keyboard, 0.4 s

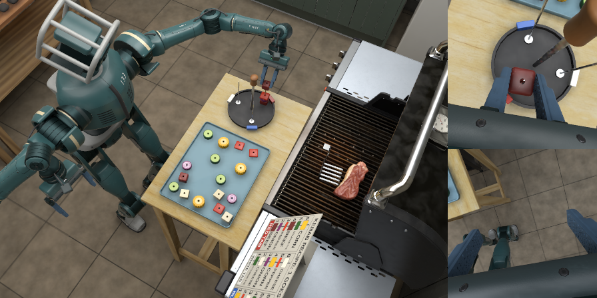R -446 1168 484, 24 96 -17, -56 -1 -83, 110. L 168 1311 1035, -24 82 -52, -91 0 41, 30. Base. Camera 1453, 0 87 49, 100 0 0

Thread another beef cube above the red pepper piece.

L> f45 x5
